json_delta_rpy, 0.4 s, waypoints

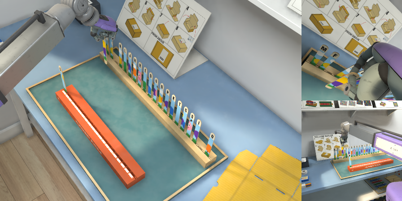R 740 412 191, -6 1 -100, 99 15 -6, 0, tips 18 41 103, 20 51 102, 7 32 73, -8 28 67, -17 30 58. Base. Camera 464 -601 1101, 27 58 -77, 92 -38 4

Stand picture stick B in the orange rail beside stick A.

{"arm": {"position": {"x": -91.7, "y": -50.9, "z": -5.4}, "rotation": {"roll": -2.7, "pitch": -0.6, "yaw": 0.0}, "thumb": {"thumb_x": 2.8, "thumb_y": 16.0, "thumb_z": -11.8}, "index": {"index_x": 2.8, "index_y": -13.0, "index_z": -11.7}, "middle": {"middle_x": 0.0, "middle_y": 0.0, "middle_z": -3.0}, "ring": {"ring_x": -0.1, "ring_y": 0.4, "ring_z": -2.1}, "little": {"little_x": 0.0, "little_y": 1.0, "little_z": -1.0}}, "base": {"forward": 0.0, "left": -0.2, "turn_left": 0.0}}
